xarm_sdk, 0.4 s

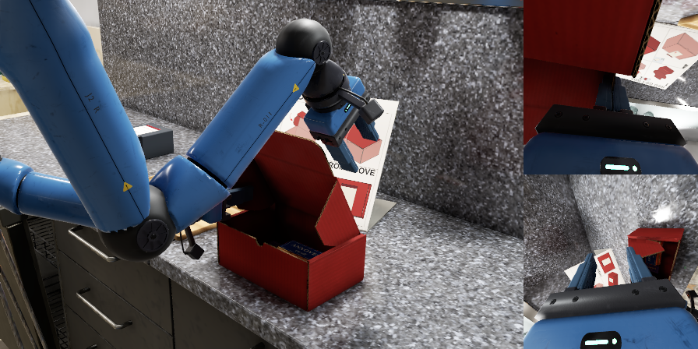R 586 -193 284, 61 12 -79, -77 -15 -62, 55. L 524 58 140, 98 16 -7, -16 99 0, 6. Base. Camera -51 -875 576, 52 78 -34, 83 -55 0
right.set_servo_cartesian([585.7, -192.7, 283.7, -141.7, 0.0, -78.8])
right.set_gripper_position(501)
left.set_servo_cartesian([524.3, 58.2, 139.7, 177.9, 85.7, -172.9])
left.set_gripper_position(58)
base.move(0.0, 0.0, 0.0)

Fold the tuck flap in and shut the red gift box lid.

right.set_servo_cartesian([591.3, -108.8, 301.6, -148.8, 0.3, -78.8])
left.set_servo_cartesian([524.6, 60.1, 136.8, 184.5, 84.9, -166.2])
left.set_gripper_position(0)
